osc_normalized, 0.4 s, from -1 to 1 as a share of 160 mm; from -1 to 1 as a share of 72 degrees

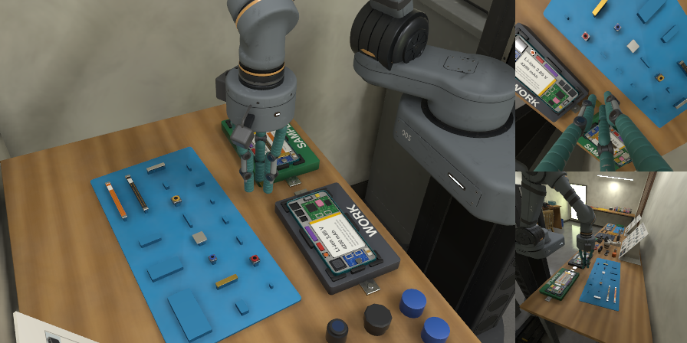R 436 -46 59, 2 0 -100, 100 2 2, 20. Base. Camera 698 519 648, -31 -67 -67, -91 42 0

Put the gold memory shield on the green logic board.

[-0.444, 0.323, -0.055, -0.001, 0.001, -0.016, 0.73, 0.000, 0.000, 0.000]
